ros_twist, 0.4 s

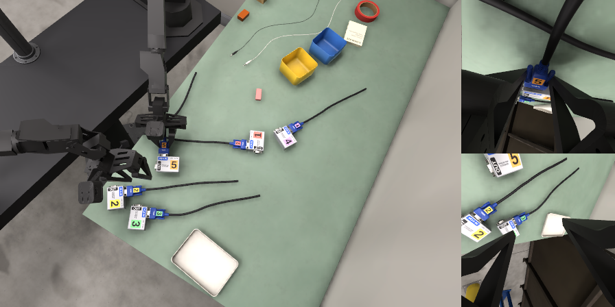R 460 -90 201, 51 15 -85, 70 51 50, 66. L 390 52 42, 32 -40 -86, 79 61 2, 30. Camera 732 -132 992, -16 30 -94, 78 63 7

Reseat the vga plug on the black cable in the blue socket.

right_twist: {linear: {x: -0.050, y: -0.005, z: 0.025}, angular: {x: -0.04, y: -0.02, z: 0.10}}
right_gripper: {position: 0.066}
left_twist: {linear: {x: -0.013, y: 0.030, z: 0.173}, angular: {x: 0.18, y: -0.43, z: -0.51}}
left_gripper: {position: 0.020}
